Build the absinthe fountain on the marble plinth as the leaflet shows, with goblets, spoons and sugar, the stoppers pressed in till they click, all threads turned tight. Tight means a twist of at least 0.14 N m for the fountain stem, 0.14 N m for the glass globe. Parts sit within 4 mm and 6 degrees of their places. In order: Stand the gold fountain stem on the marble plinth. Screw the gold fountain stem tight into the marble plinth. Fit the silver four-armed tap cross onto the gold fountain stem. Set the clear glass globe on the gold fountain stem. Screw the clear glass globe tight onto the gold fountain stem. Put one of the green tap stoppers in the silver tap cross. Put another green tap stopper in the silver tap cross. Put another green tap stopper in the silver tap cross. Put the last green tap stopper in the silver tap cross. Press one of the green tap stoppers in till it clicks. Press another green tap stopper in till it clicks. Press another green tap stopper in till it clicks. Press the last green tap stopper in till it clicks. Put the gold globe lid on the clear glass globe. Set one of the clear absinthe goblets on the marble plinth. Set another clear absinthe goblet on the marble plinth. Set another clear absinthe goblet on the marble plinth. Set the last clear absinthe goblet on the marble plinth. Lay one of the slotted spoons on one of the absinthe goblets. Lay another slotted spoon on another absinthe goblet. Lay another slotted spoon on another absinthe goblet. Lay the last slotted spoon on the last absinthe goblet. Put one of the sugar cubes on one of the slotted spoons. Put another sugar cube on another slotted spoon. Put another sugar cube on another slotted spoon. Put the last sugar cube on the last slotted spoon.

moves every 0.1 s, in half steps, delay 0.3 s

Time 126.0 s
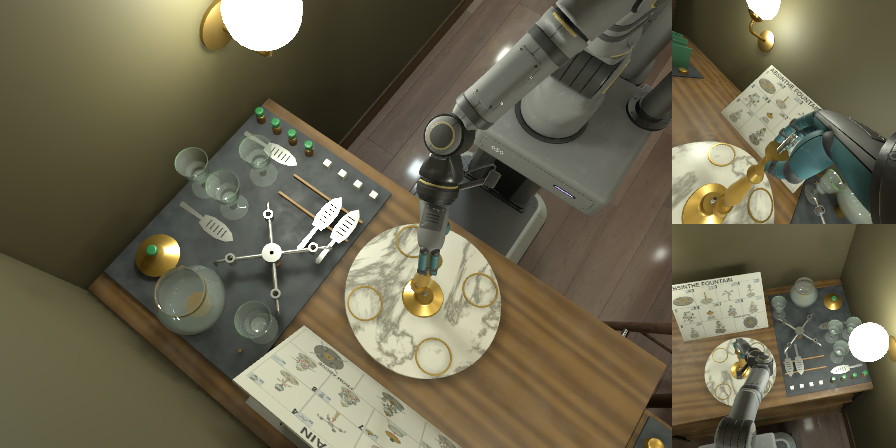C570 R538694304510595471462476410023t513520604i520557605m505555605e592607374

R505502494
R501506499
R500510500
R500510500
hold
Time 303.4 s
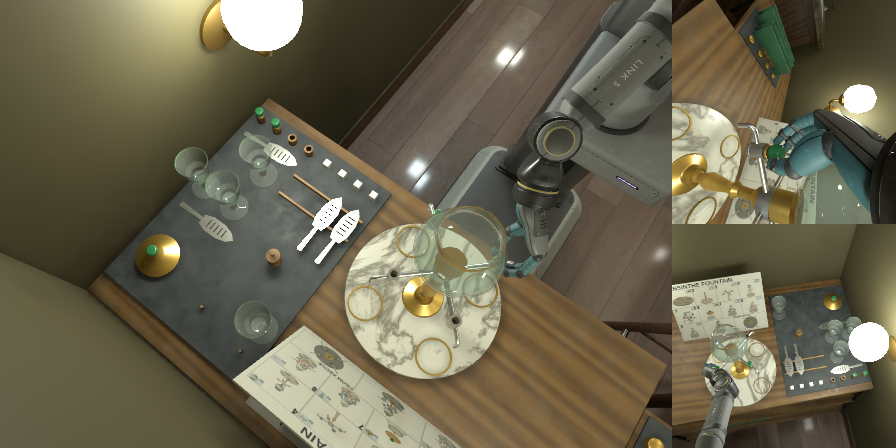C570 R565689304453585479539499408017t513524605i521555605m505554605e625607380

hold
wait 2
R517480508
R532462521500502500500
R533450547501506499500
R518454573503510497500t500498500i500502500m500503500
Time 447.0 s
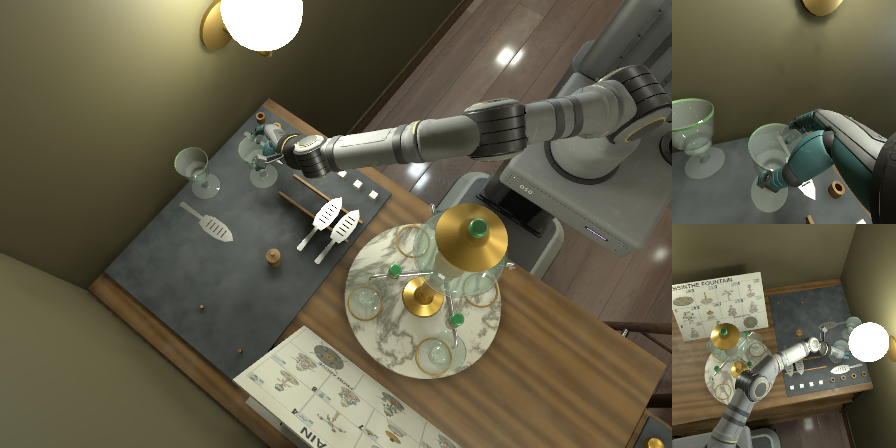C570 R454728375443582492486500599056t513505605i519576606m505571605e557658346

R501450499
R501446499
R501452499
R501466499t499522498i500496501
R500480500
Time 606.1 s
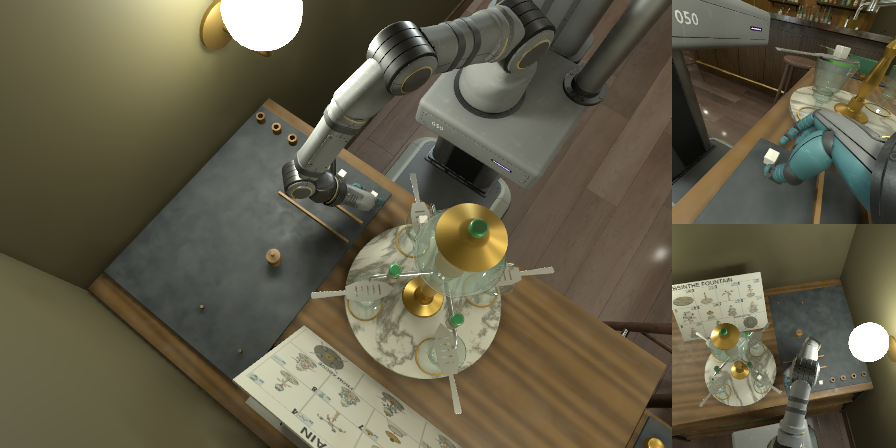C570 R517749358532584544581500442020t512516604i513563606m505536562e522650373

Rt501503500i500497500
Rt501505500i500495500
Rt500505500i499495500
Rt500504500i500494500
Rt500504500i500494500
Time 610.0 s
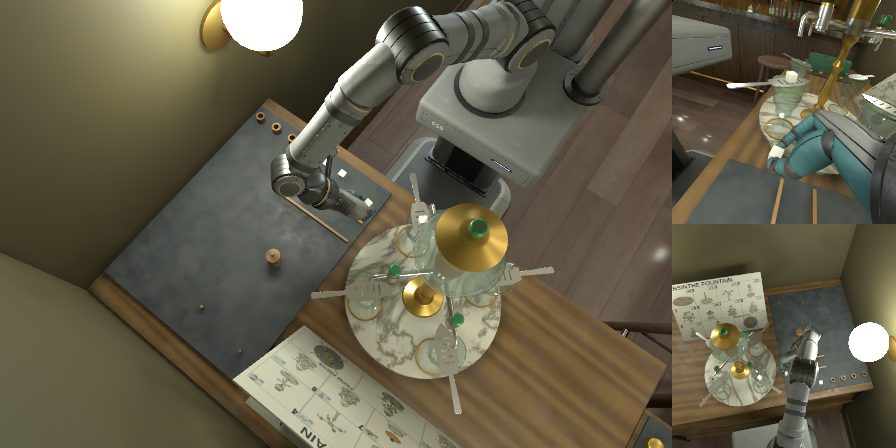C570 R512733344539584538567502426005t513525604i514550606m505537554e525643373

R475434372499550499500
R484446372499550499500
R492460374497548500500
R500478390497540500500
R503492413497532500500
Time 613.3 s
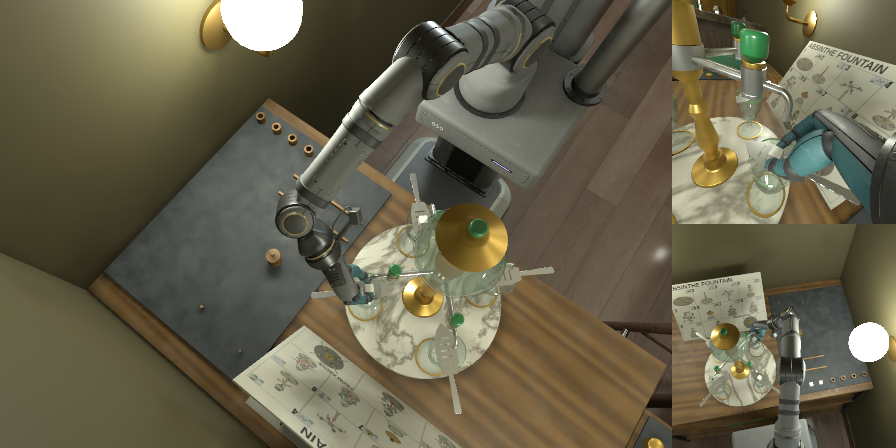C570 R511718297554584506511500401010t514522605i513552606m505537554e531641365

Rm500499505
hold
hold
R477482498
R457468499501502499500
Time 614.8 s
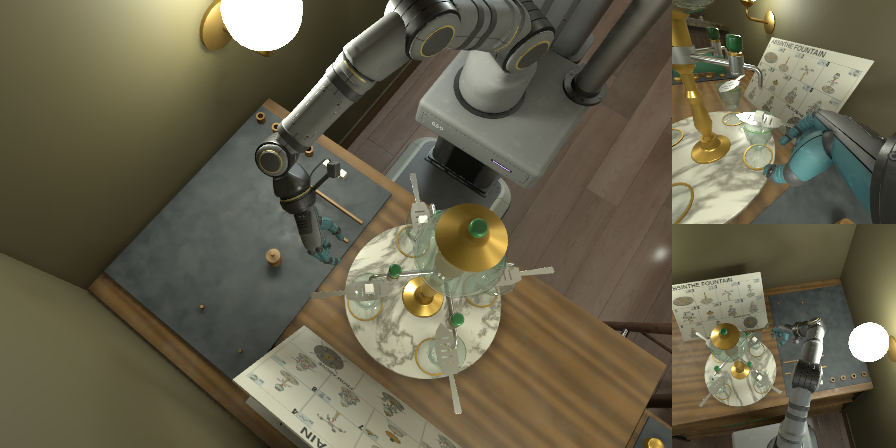C570 R497716317558581491486499401021t512516604i513563605m505537562e527634377

R513556631501536501500
R506552633501532501500
R497546635503528500500
R490540634503524500500
R481536631504520501500
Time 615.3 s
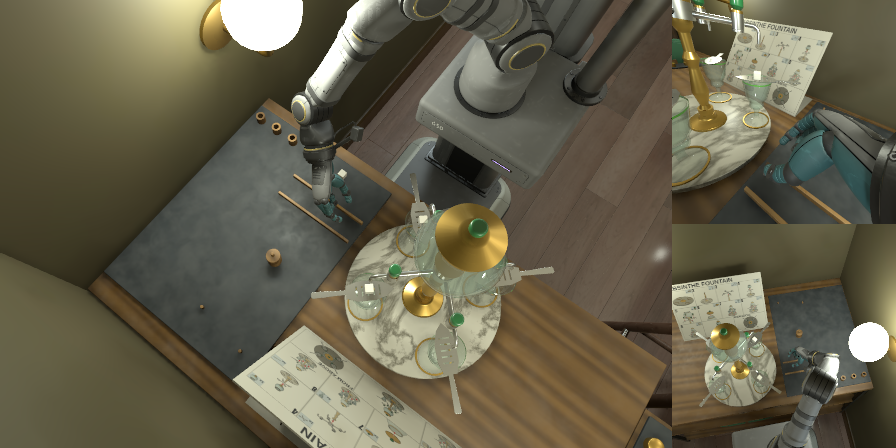C570 R500730345550582473455498411021t512516604i513563605m505537562e528628390

R476532624504516501500
R475524605503510503500
R478518580503506503500
R487512550
R491506527503502500500
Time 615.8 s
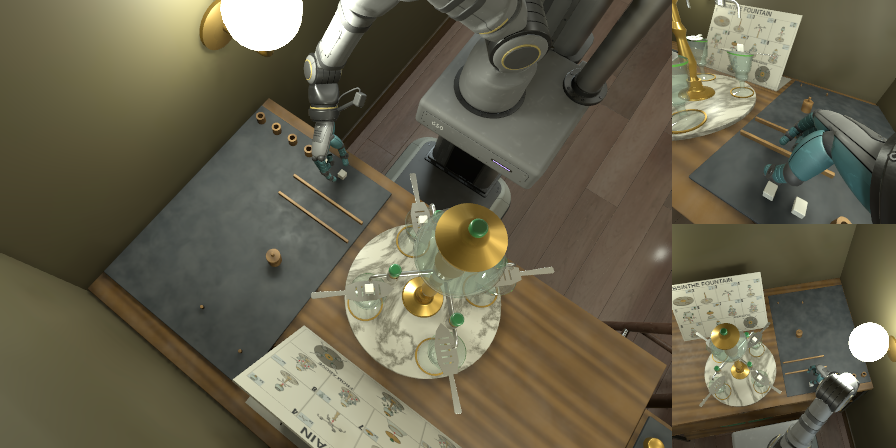C570 R497738371545583467441499419021t512516604i513563605m505537562e524630401

hold
R497500503
hold
hold
hold
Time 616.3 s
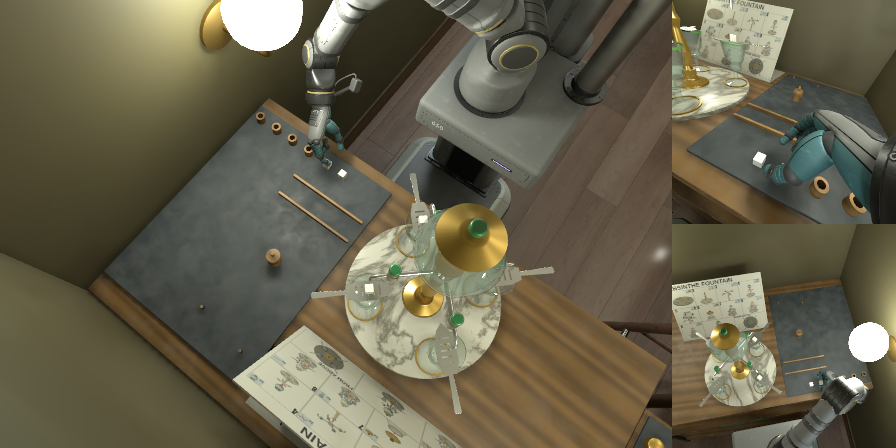C570 R495740380544584467440500420021t512516604i513563605m505537562e522633405

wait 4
R500500497
hold
hold
R505514488
R510528477
R514536472
R513538474
R513536480
R512534484
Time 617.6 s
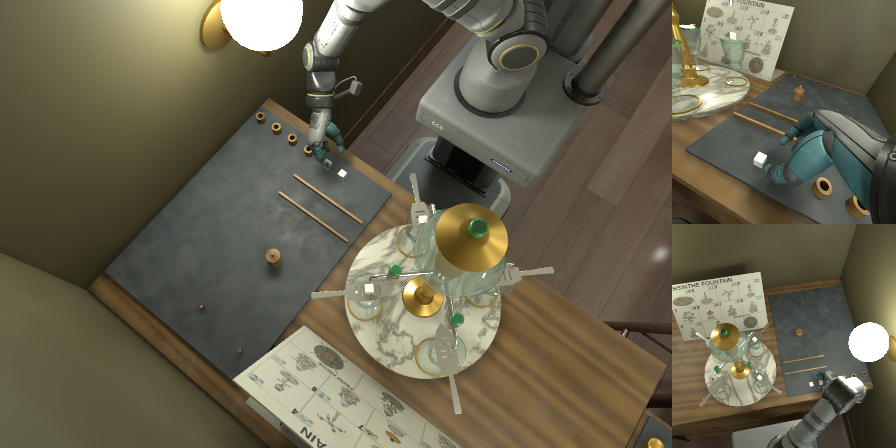C570 R495741379544584467440500420021t512516604i513563605m505537562e522634405

R511532488
R511530491
R508522494
hold
R501504499
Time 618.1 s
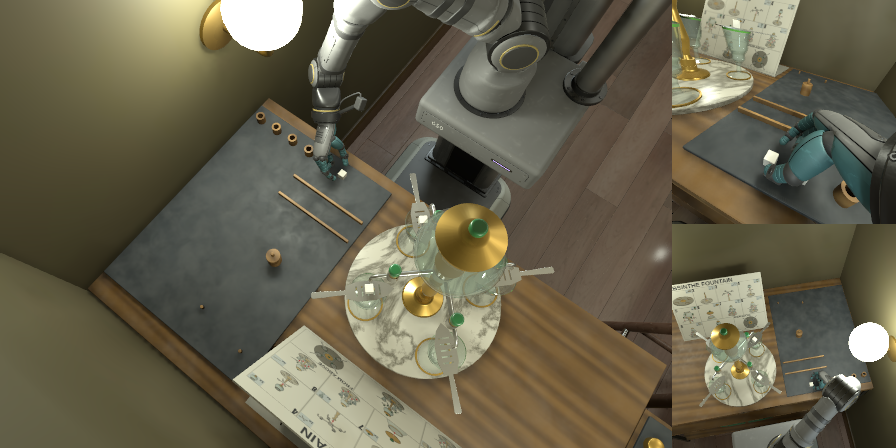C570 R498749374544584467440500420021t512516604i513563605m505537562e519638404

Rt500502500i500498500
Rt500504500i500496500
Rt500504500i500496500
Rt500504500i500495500
Rt500503500i500496500
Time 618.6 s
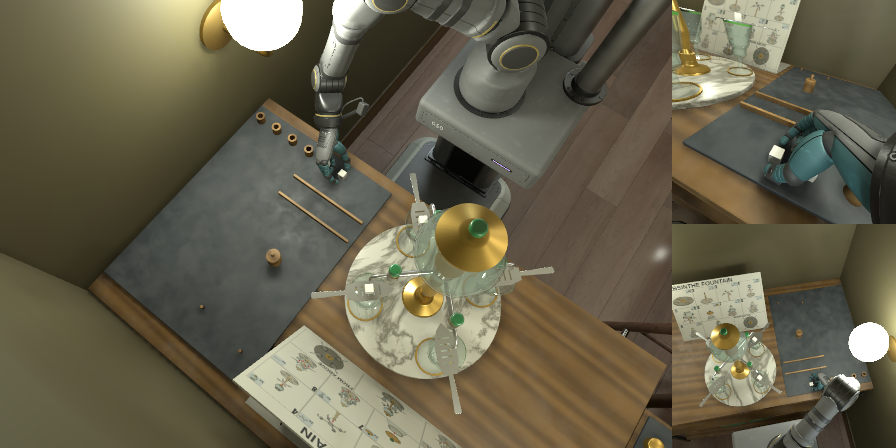C570 R499752374544584467440500420021t512516604i513563605m505537562e518640405

Rt500503500i500495500
Rt500503500i500495500
Rt500503500i500495500
Rt500503500i500495500
Rt500503500i501495500
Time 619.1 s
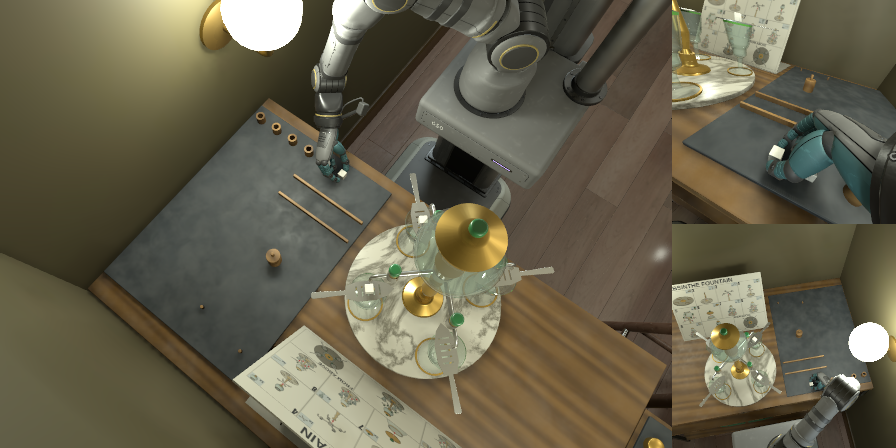C570 R499752374544584467440500420011t513522604i513555605m505537562e518640405

Rt500503500i501495500
Rt500502500i500497499
Rt501506498i501494497m500500498
Rm500500497
Rt500508498i501493498
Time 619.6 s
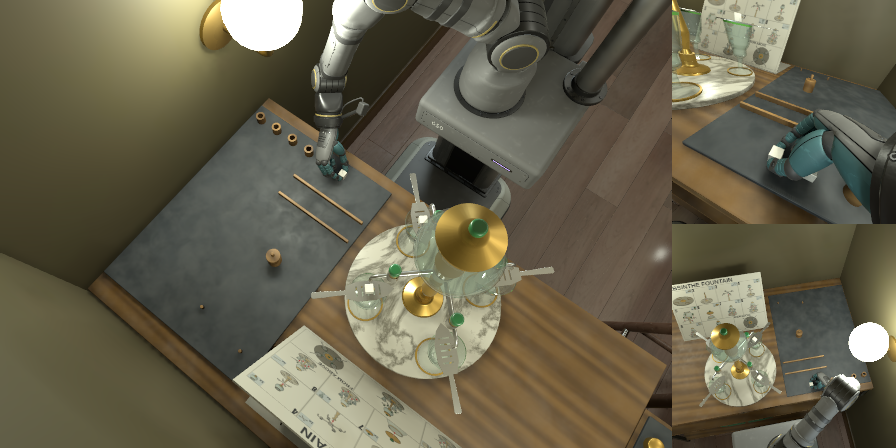C570 R499751374544584467440500420007t513524605i513550606m505537562e518640405

Rm500500497
hold
Rt501507499m500500497
hold
hold
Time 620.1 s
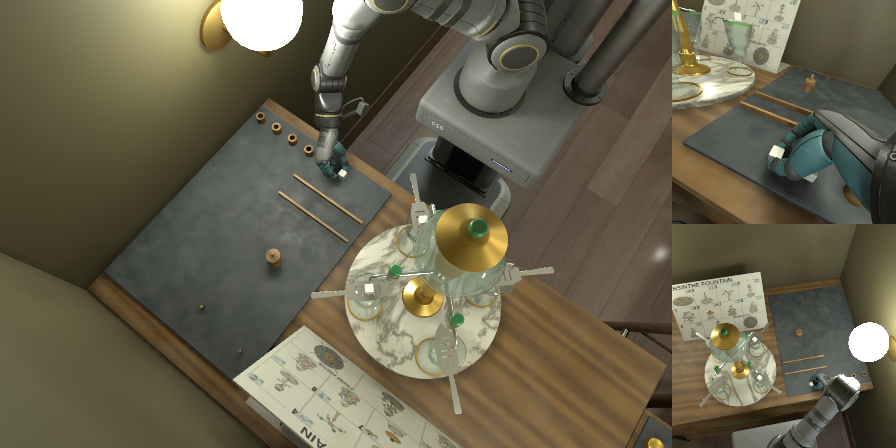C570 R499752374544584467440500420005t512525604i513550605m506537558e518640405

R499482499t501507498m500500498
R499464499
R500446500
R501442499500498500500
R500456500
R500474500
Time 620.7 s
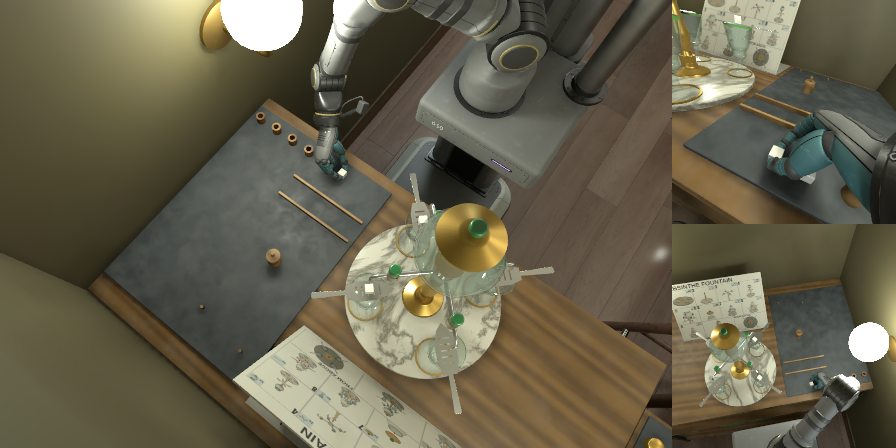C570 R499749374544584467440500420005t513525604i513550605m506537555e519639404

R500490500
hold
hold
hold
B495505500
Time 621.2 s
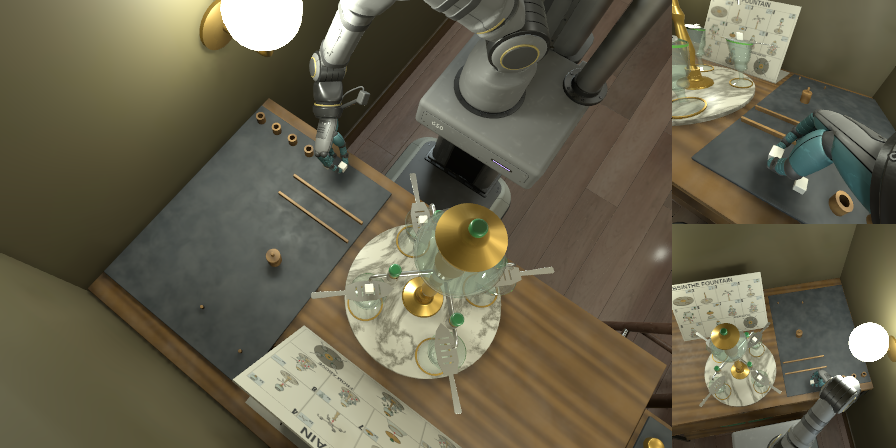C570 R499742374544584468440500420005t513525604i513550605m506537555e523632404

B487513500
B478522500
B470530499
B464536499
B459541499
B456544499
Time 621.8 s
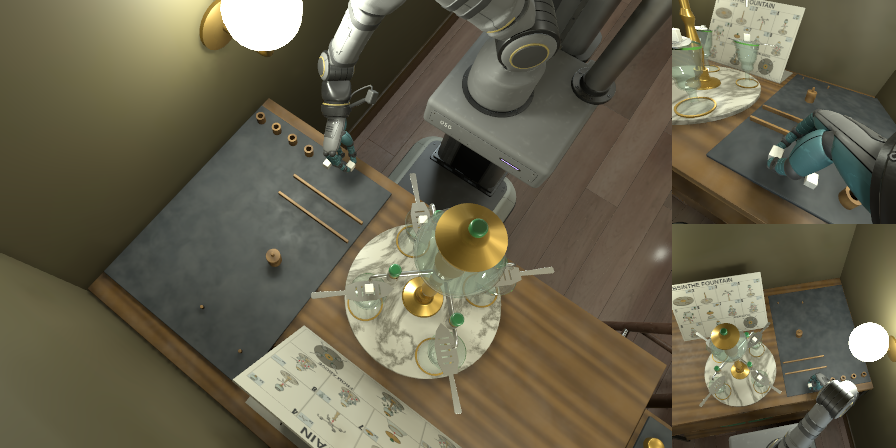C570 R506742375544584468440500420005t513525604i513550605m506537555e530632405

B455545499
B456544499
B458541500
B463536500
B470530499
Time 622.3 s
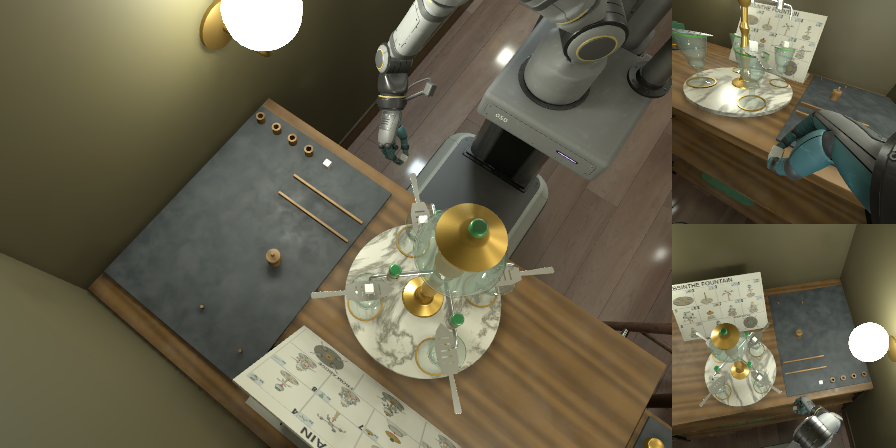C570 R537741379544584467440500420005t513525604i513550605m506537555e561632409

B477523499
B486514500
hold
hold
hold
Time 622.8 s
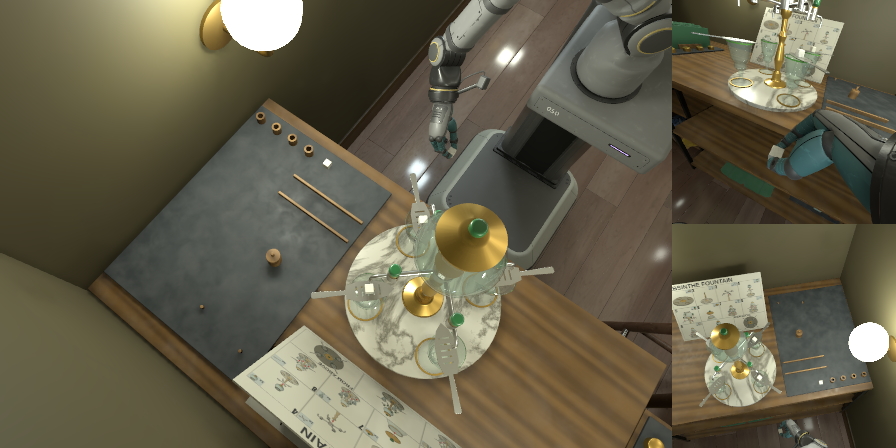C570 R563741383543584467440500420005t513525604i513550605m506537555e586632413

hold
hold
hold
R497496497
R485482487500508497500
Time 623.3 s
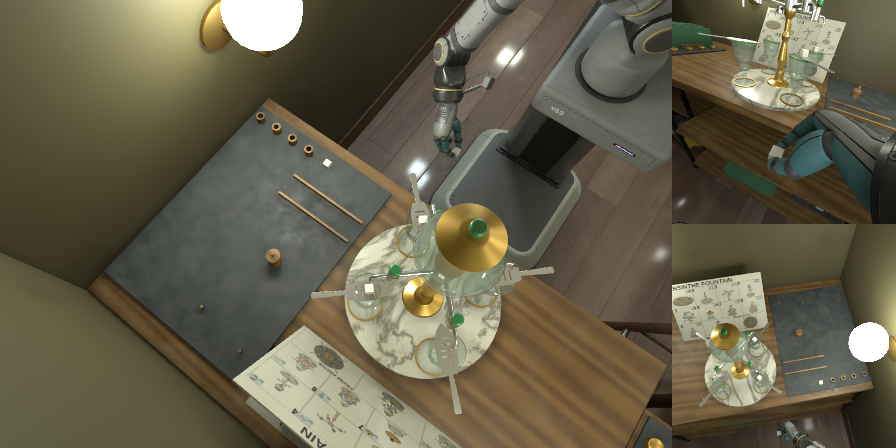C570 R564742383544584467440500420005t513525604i513550605m506537555e588632413

R468462473500518494500
R450438454502528491500
R440418441502536489500
R441402428502542489500
R448392423501546490500
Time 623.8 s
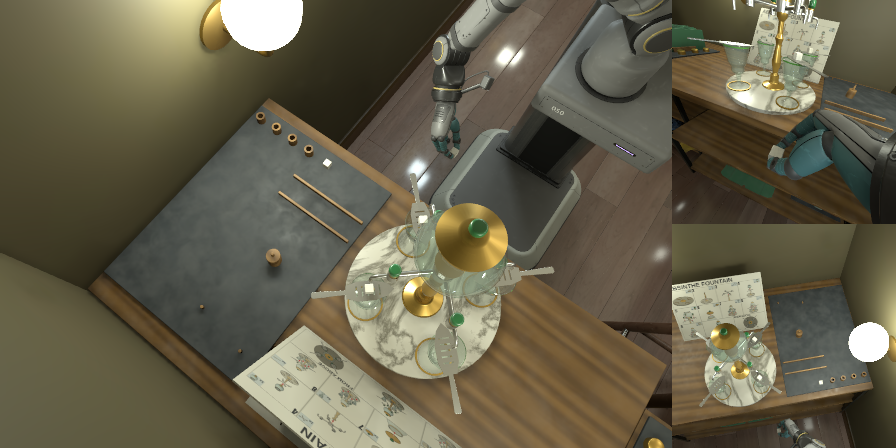C570 R561738381543583465436501423005t513525604i513550605m506537555e589631412

R461388418500548492500
R475386415501548493500
R491386411501550496500
R505390408501550499500
R521398403501550501500
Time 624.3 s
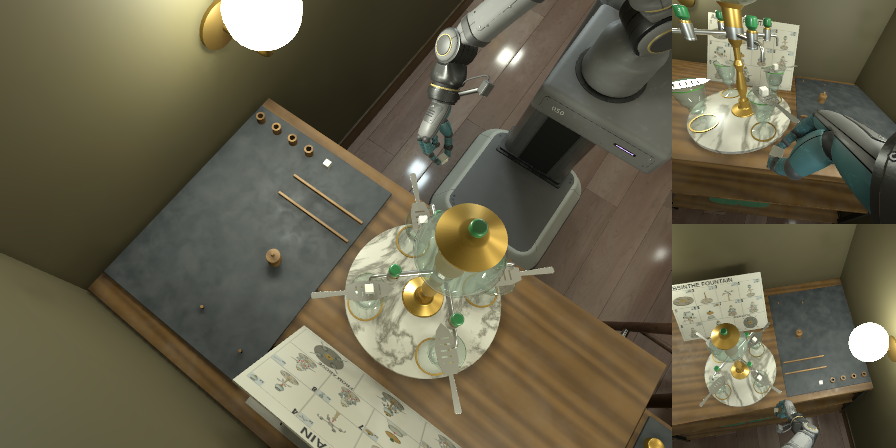C570 R551720368538581455418507443005t513525604i513550605m506537555e600620407

R535410396503550503500
R550430389504546504500
R560452387505542507500
R556478402505530507500e530492497
R547496421503520506500e503500497
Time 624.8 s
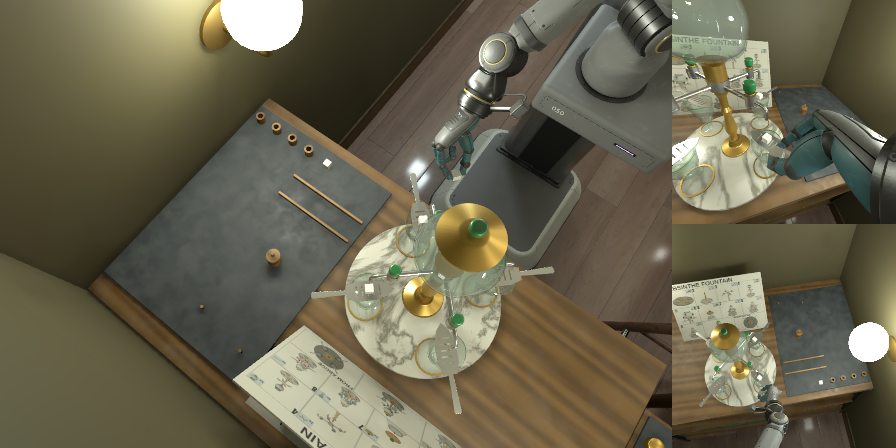C570 R551699349522581446404509474005t513525604i513550605m506537555e620608404

R537506439502512504500e488504495
R533508446499508504500
R537518442499504504500
R549538428500502506500
R560560416500498506500
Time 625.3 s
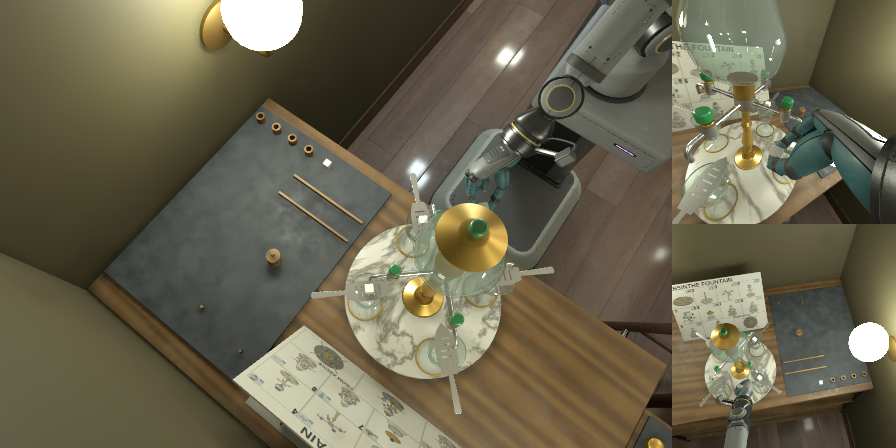C570 R561695330508584446400506495005t513525604i513550605m506537555e627606402

R565576413500492506500
R563580419499490504500
R552570437499488504500
R537554456499490501500
R523532475
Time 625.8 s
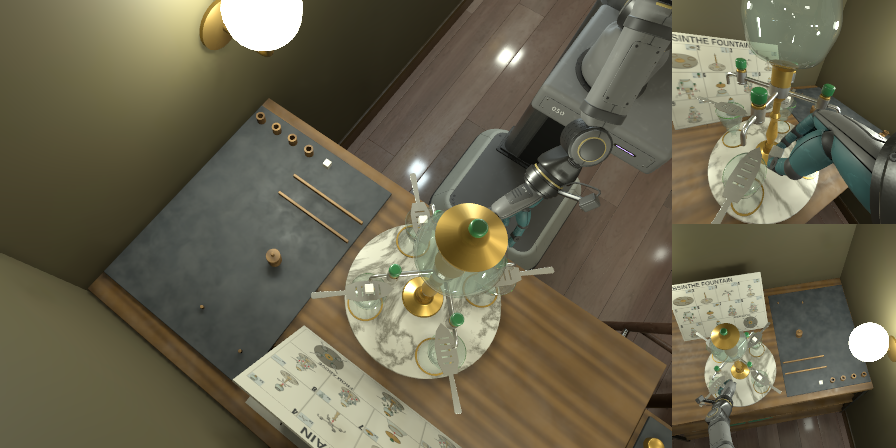C570 R572705314505584446400502495005t513525604i513550605m506537555e619610396

R511516488
hold
hold
hold
hold
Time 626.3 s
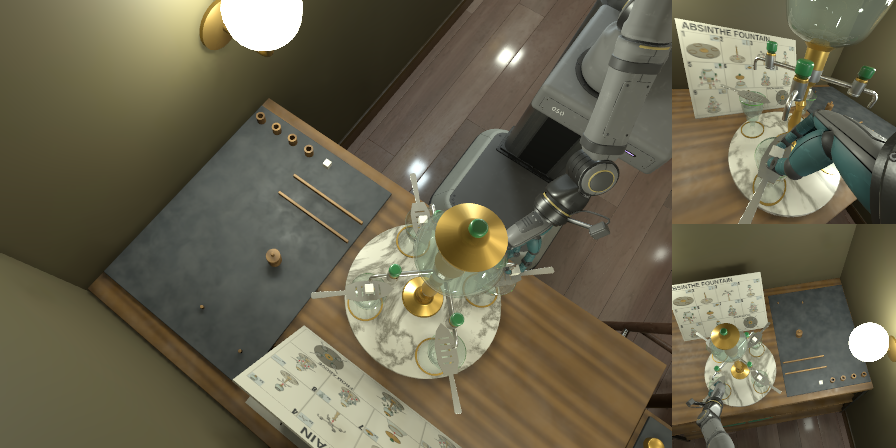C570 R578713307506584446401501489005t513525604i513550605m506537555e611617388

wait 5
R499500501t502507498
hold
hold
R483506498
R469510496501498501500
R466516496
R473518497
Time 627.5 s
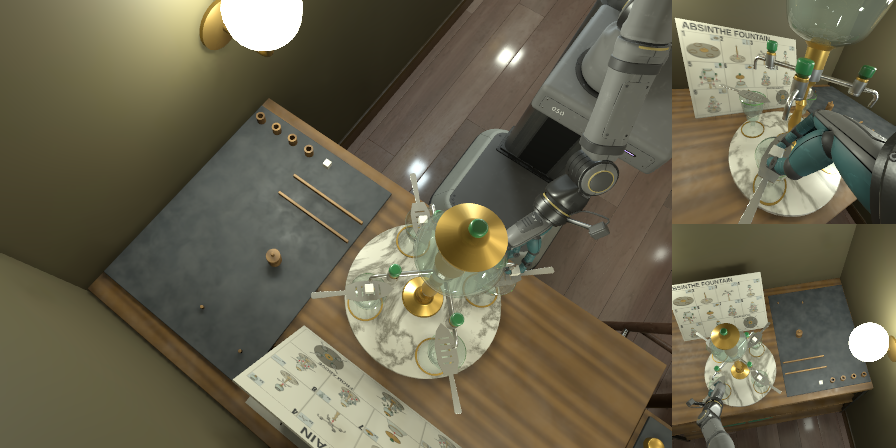C570 R579714307507584446401501489005t514525604i513550605m506537555e611617388

R483518498
R490518499t500505499i501495499
Rt500502500i500498500
Rt500499500i500501500
R500502500t500499500
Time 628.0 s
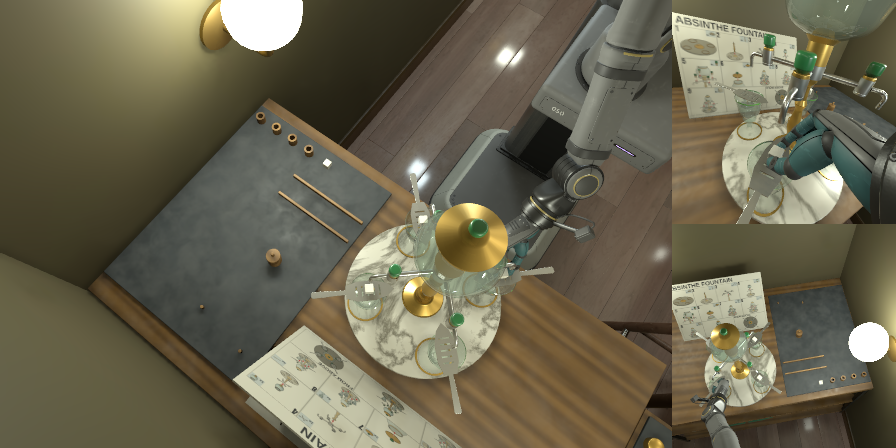C570 R574716306507584446401500488005t514525604i513550605m506537555e607620387

Rt500498500i500502500
Rt500498500i499502500
Rt500495500i500507500m500500501
Rt500496500m500501503
Rt499498500m500500504
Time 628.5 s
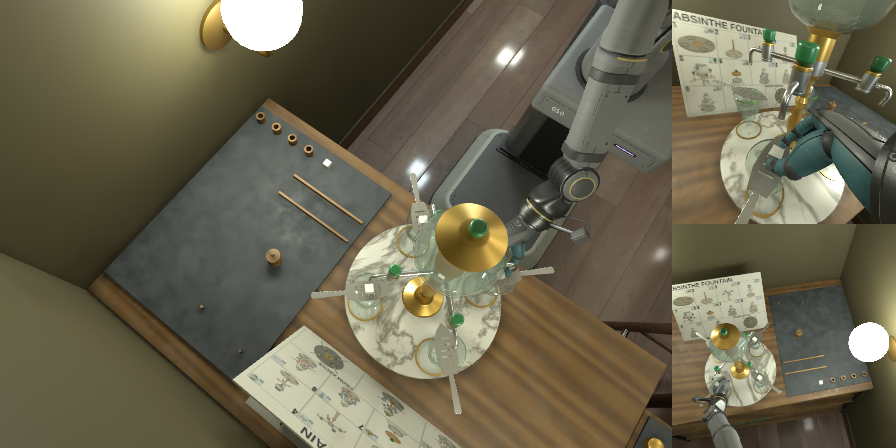C570 R573718306506584446401500489008t514524605i513551606m506537554e606621386

hold
Rm500499504
Rm500499504
hold
hold
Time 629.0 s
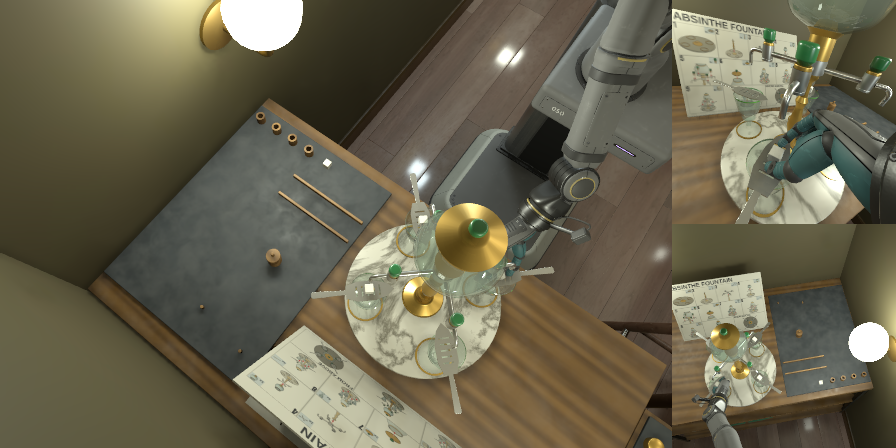C570 R573718306506584446401500488016t513520605i513558606m506537558e606621386

R496476513
R496460529501498501500
R493472558510490501500
R489502584521482503500t500498500i500502500
R481534604531476504500t500496500i500504500
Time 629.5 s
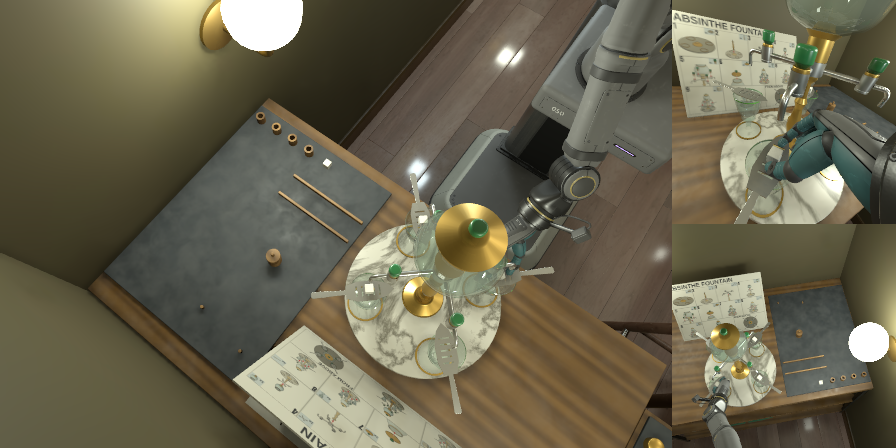C570 R573717306506584446401500488015t513520605i513559606m506536562e607620387

R474552612536474505500
R469560615537472507500t500498500
R466562615537472507500
R459560617537472507500
R455556615539474508500
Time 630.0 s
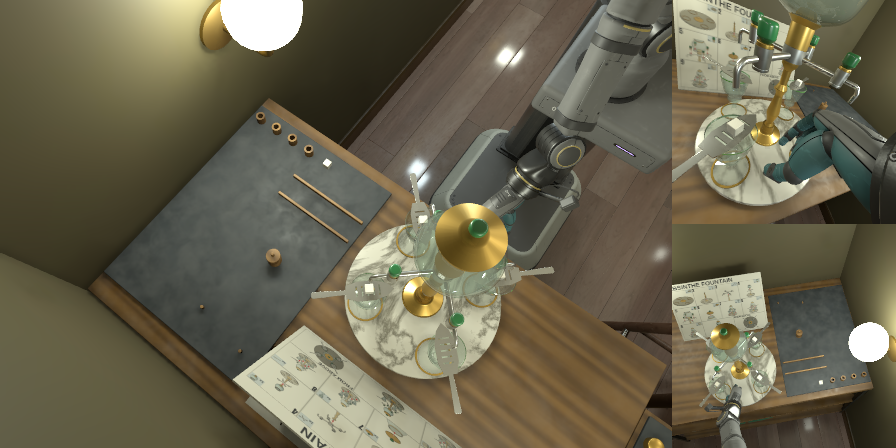C570 R571718322510591460403500477019t513517605i513562606m506536562e610615394

R449552616540474509500
R446546616539476511500e477512514
R443540616539476514500e477512514
R441534619538476515500
R439528618538476518500
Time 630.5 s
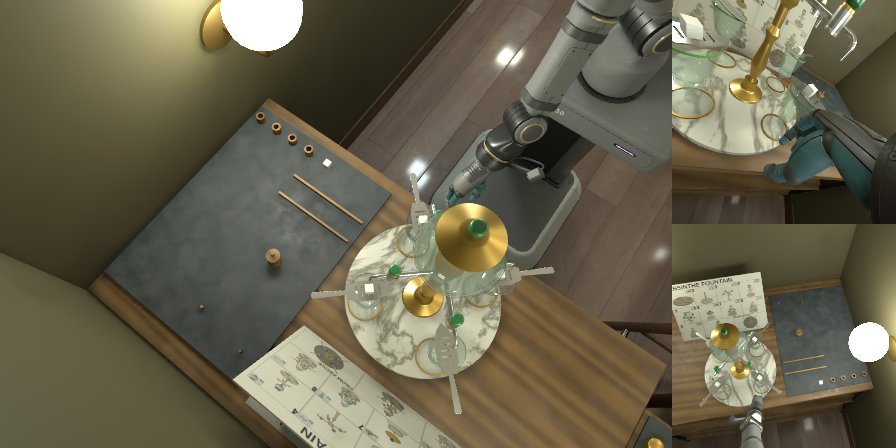C570 R562731349509599489409504458020t513516605i513562606m506536562e606617398

R436522618538478521500
R435516616536478522500
R434510618534476525500
R432506619532476527500
R434504621531476528500
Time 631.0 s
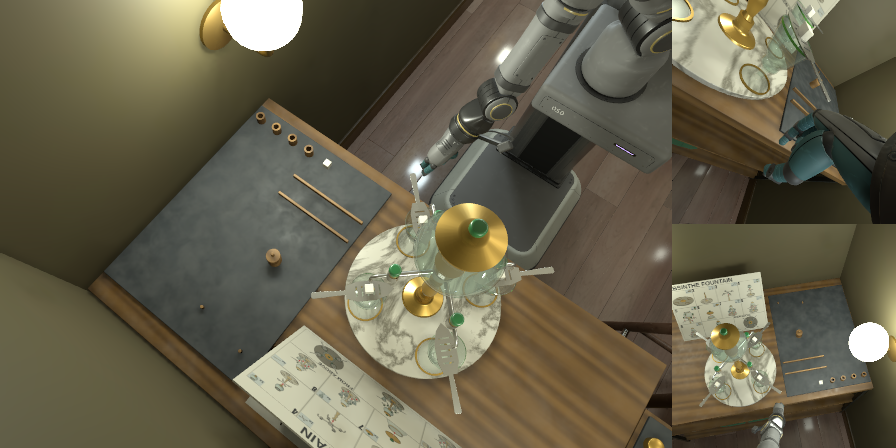C570 R550738373497599516417507445020t513516605i513562606m506536562e601619401

R435500619527474530500
R437500621524474530500e476520568
R438498619520472532500e478524578
R442498615518472530500e481528580
R454500599514476526500
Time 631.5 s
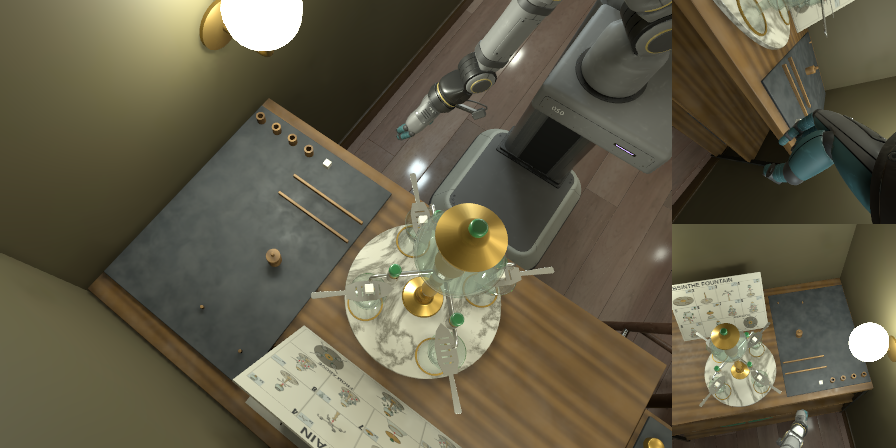C570 R536739398475591534426505433020t513516605i513562606m506536562e597622408

R464500578510480522500
R478502548
R488500525502492507500
hold
hold
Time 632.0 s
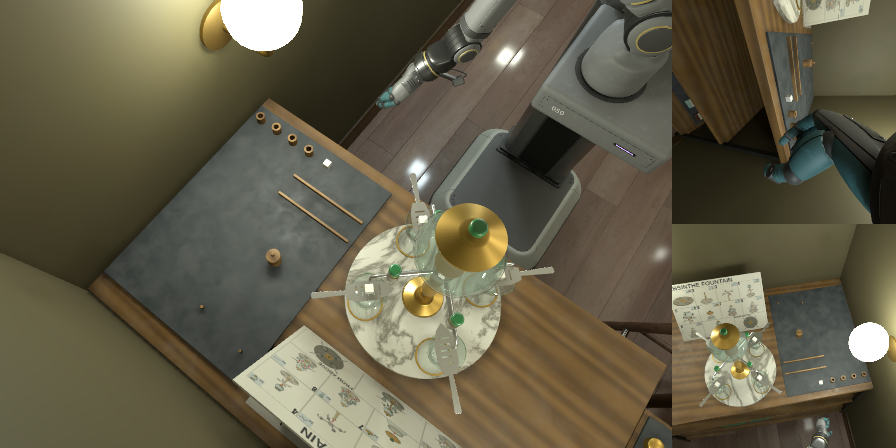C570 R526738418455581538437501422020t513516605i513562606m506536562e593627423

hold
hold
B503500500
B513501500
B528502500
B541503500
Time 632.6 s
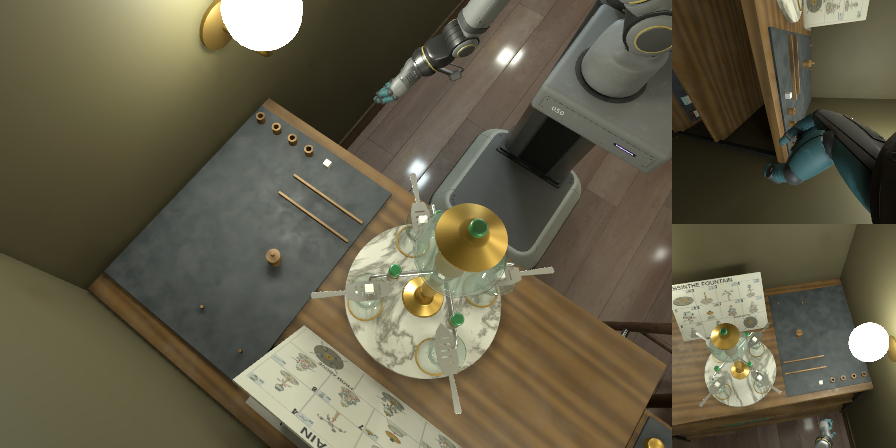C570 R524738421451579537440500420020t513516605i513562606m506536562e593628425

B551504500
B557504500
B560504500
B558504500
B553504500
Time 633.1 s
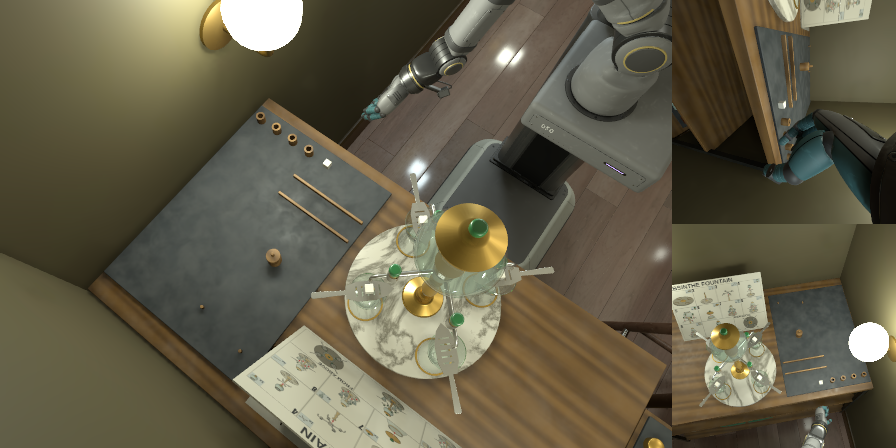C570 R515738407451579537440500420020t513516605i513562606m506536562e584628411

B544503501
B532502501
B518501500
hold
hold
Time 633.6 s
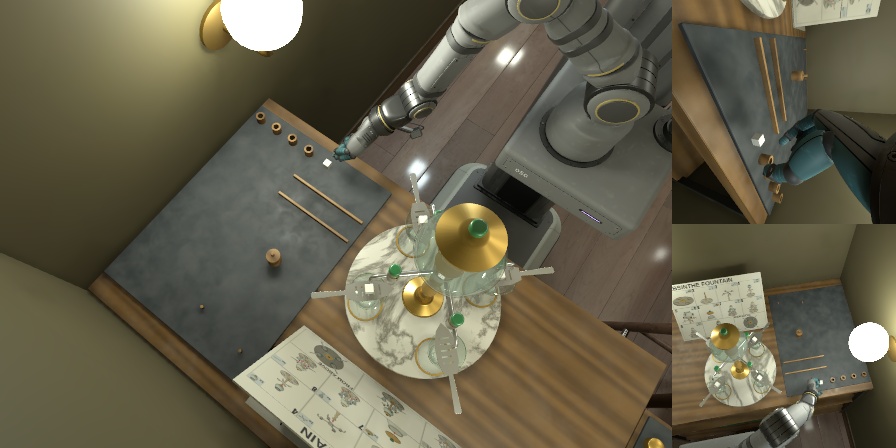C570 R500738384451579537440500420020t513516605i513562606m506536562e568628387

hold
hold
hold
hold
hold
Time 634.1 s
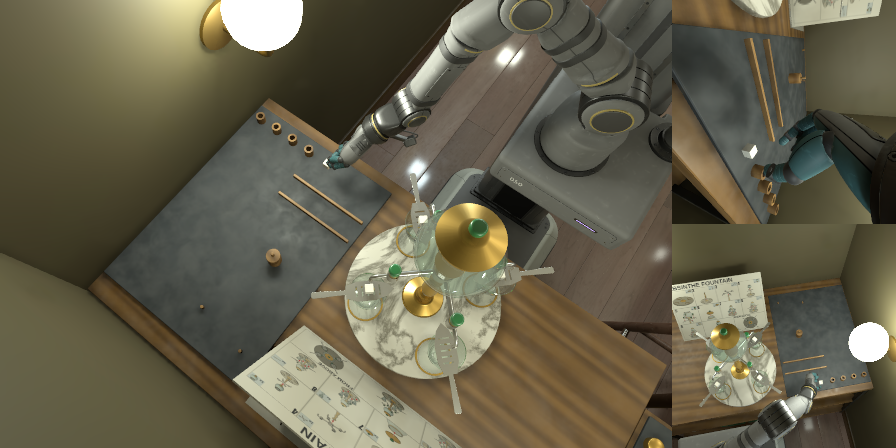C570 R496738379451579537440500420020t513516605i513562606m506536562e565628383

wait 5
R501500499
hold
hold
hold
R493518496
R488534495500502500500
R483546495
R483546498
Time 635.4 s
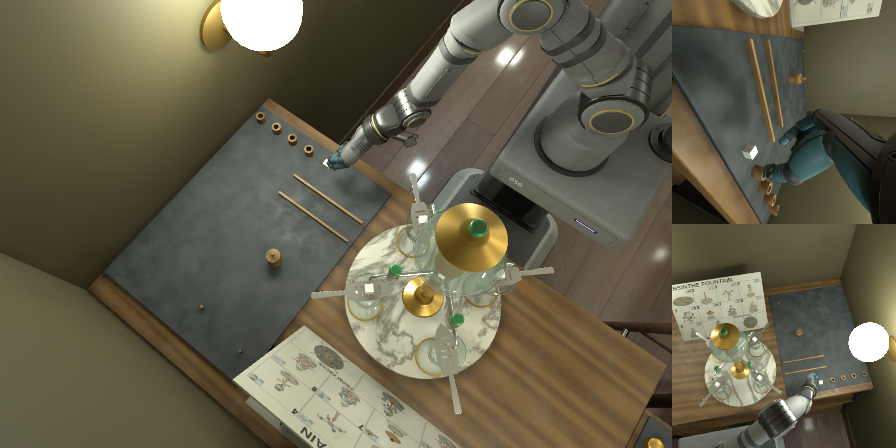C570 R497738378451579537440500420020t513516605i513562606m506536562e565628383

R486542501
R487536505
R486532506
R488530508
hold
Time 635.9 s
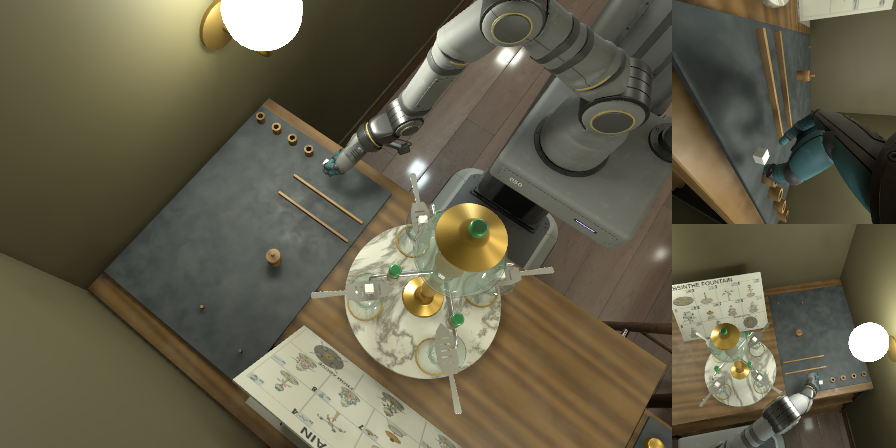C570 R494746378451579537439500421020t513516605i513562606m506536562e560635383

R494510503
hold
R500502500t500504500i500496500
Rt500506500i500493500
hold
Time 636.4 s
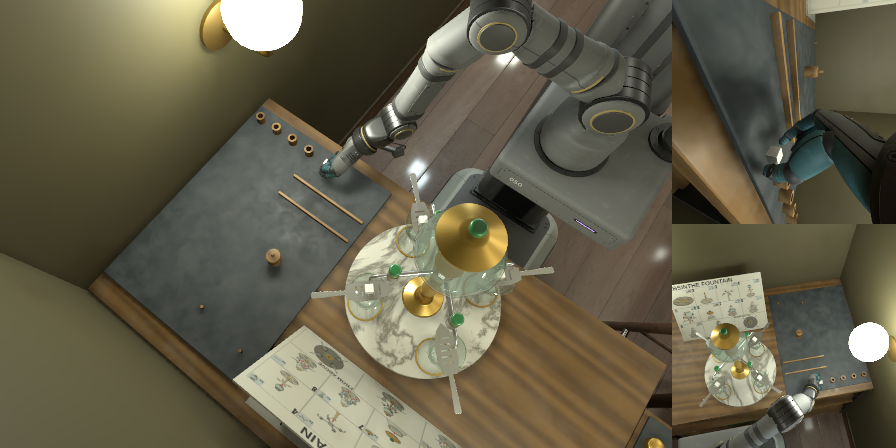C570 R492751379451579537439500421020t513516605i513562606m506536562e558640384

Rt500505500i500493500
Rt500504500i500493500
Rt500504500i500493500
Rt500504500i501493500
Rt500501500i501496499
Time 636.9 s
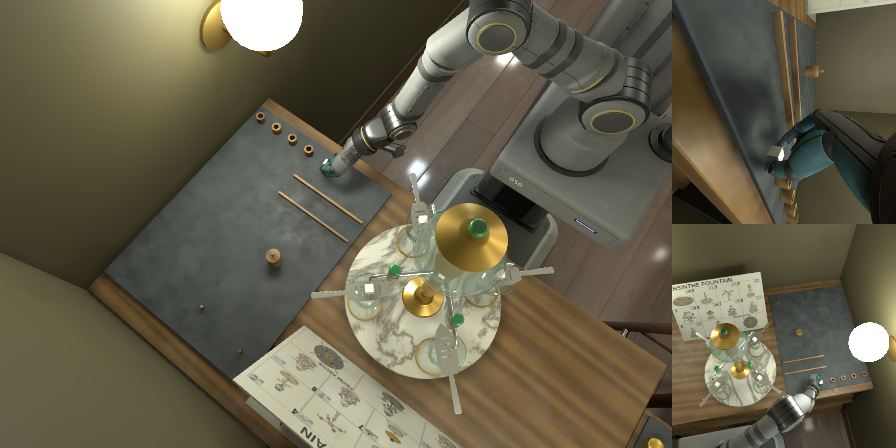C570 R492751380451579537439500421011t513522605i513555606m506536562e557640384

Rt500505498i501493497m500500499
Rt501508498i501492497m500500497
hold
Rt501509498m500500497
Ri501492498m500500497
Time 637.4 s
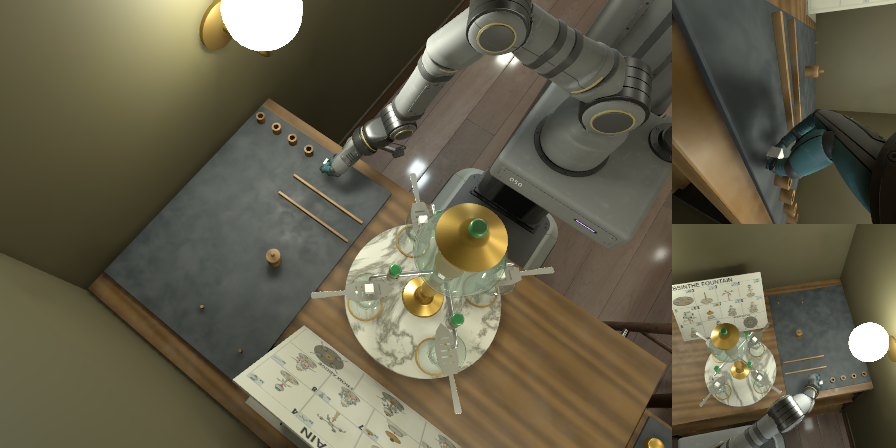C570 R492751380451579537439500421006t513524605i514549606m506536562e557640384

Rt500508498
hold
Rm500500498
hold
R499490499
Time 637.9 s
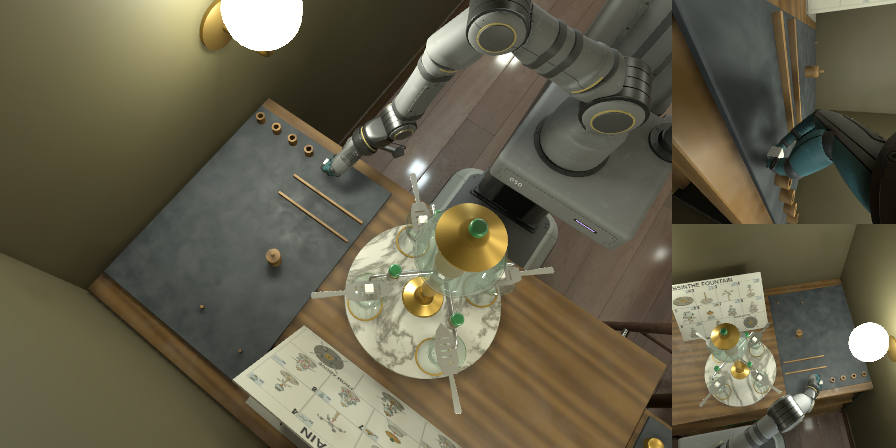C570 R492751380451579537439500421005t513525605i513549606m506537557e557640384

R499472499t501507498m500501498
R499454499
R501442499
R501448499
R501466499
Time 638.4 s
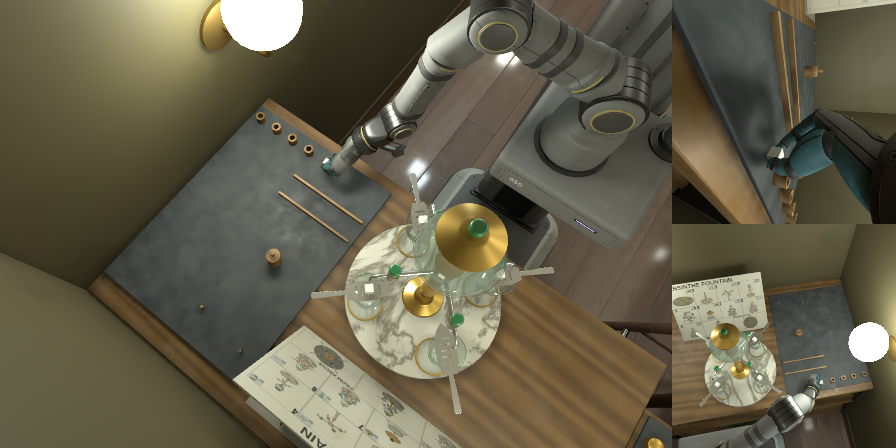C570 R491750380451579537439500421005t512525605i513549606m506537555e558639384

hold
hold
hold
hold
R508480497501510499500
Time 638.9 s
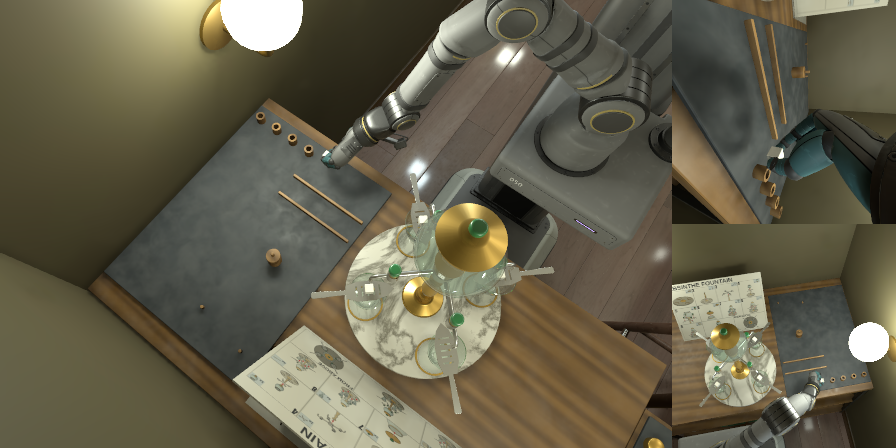C570 R492742379451579537439500421006t513525604i513549606m506538554e562632383

R517460494501520499500
R529436489503534500500
R542420484501542501500
R553410478501548501500
R562402473503550500500
R572398465503552500500
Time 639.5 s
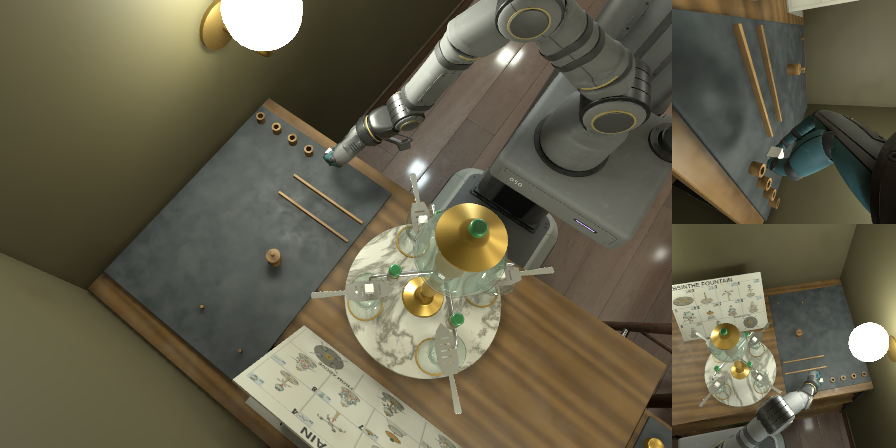C570 R494737379455579542432500426006t513525604i513549606m506538554e565627379

R579396458500552500500e622434446
R587400449500548500500
R594406444500546500500
R602414438501542499500
R607420435503538497500
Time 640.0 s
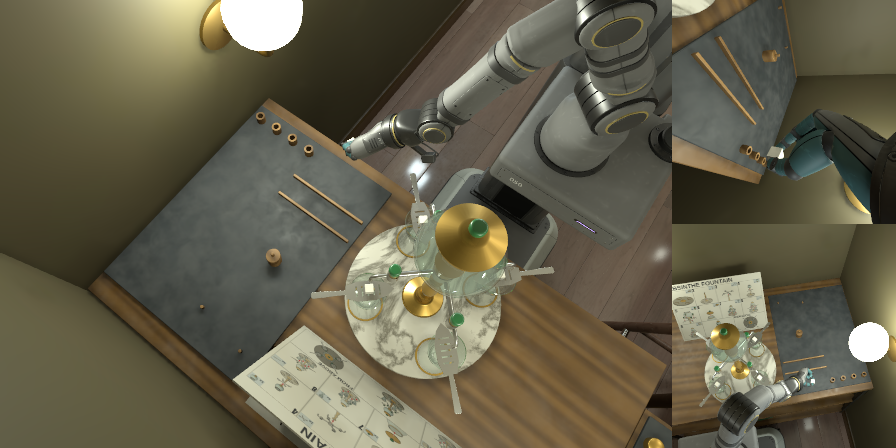C570 R506717374471578556412500453006t513525604i513549606m506538554e583612363

R610426432503534494500
R611430431503530494500
R613436427504526496500
R612440424504522496500
R614444419504518498500
